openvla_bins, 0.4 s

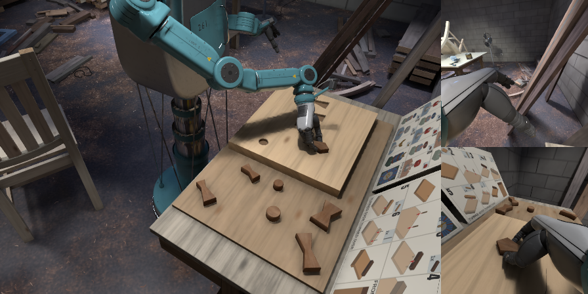R 313 -8 1044, 47 81 35, -56 58 -59, 14, tips 16 27 124, 15 67 125, 6 45 63. L 239 -446 1367, 64 52 56, -11 78 -61, 96, tips 15 12 123, 21 -106 124, 4 -106 125. Base. Camera 793, -1 -71 -70

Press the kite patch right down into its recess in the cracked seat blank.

128 130 130 128 128 128 41 127 117 130 126 139 131 128 128 128 128 128 128 128 128 128 255 128 128 128 128 128 128 128 128 128 128 128 128
